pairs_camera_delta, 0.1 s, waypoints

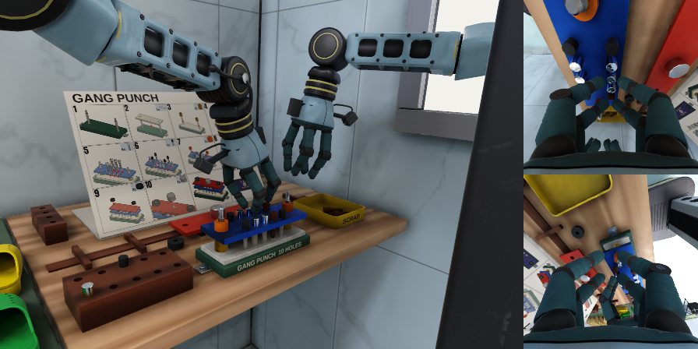R 75 -13 681, -23 96 17, 34 24 -91, 16, tips 19 -16 131, 19 16 131, -19 16 131, -19 -16 131. L -10 45 642, 23 86 46, -66 -21 72, 15, tips 19 16 130, 19 -15 130, -19 -10 130, -19 9 130. Base. Camera 295, 3 -97 -25

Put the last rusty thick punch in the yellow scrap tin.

R: position x=-24 y=+9 z=-33 rotation rx=-0.7 ry=-5.2 rz=+0.5 grip=-1 thumb thumb_x=+0 thumb_y=+0 thumb_z=+0 index index_x=+0 index_y=-1 index_z=+0 middle middle_x=+0 middle_y=+0 middle_z=+0 ring ring_x=+0 ring_y=+0 ring_z=+0 | L: position x=-6 y=-28 z=-18 rotation rx=+0.1 ry=+0.0 rz=-0.1 grip=+11 thumb thumb_x=+0 thumb_y=+5 thumb_z=+1 index index_x=+0 index_y=-6 index_z=+1 middle middle_x=+0 middle_y=-11 middle_z=+1 ring ring_x=+0 ring_y=+11 ring_z=+1 | base forward=+0 left=+0 turn_left=+0.0
